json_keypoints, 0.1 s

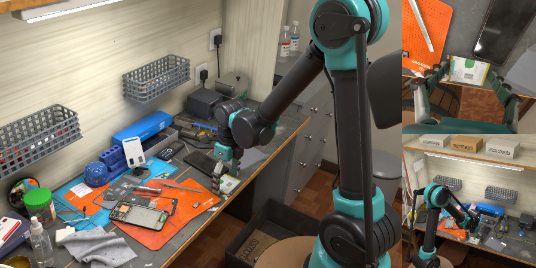R 614 160 9, 0 0 -100, 70 -71 0, 98. Camera -313 411 795, 83 -15 -53, -16 -99 2
{"arm": {"points": [614.2, 160.3, 128.9, 572.8, 202.2, 8.9, 655.8, 118.6, 8.9]}}

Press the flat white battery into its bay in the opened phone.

{"arm": {"points": [614.4, 160.0, 129.9, 580.5, 194.0, 9.9, 648.5, 126.4, 9.9]}}
